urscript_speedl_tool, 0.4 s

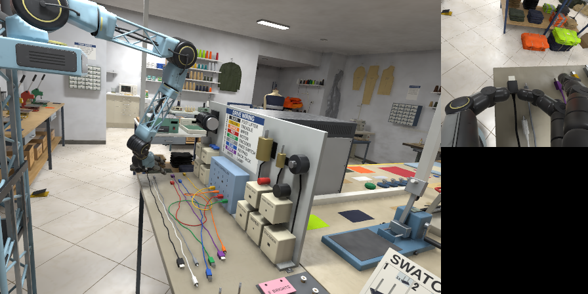R -364 510 1345, -4 71 70, 96 -17 23, 13, tips 0 -21 158, 30 95 176, 0 15 160, -30 96 176. Base. Camera 565, 3 24 97, 99 -11 0

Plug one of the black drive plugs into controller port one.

speedl(in_tool([0.005, 0.017, -0.013, -0.14, -0.04, 0.14]), a=5)
rq_move(254)
set_thumb([0.000, 0.000, 0.000])
set_index([0.000, 0.000, 0.000])
set_middle([0.000, 0.000, 0.000])
set_ring([0.000, 0.000, 0.000])
set_base([0.000, 0.000, 0.000])
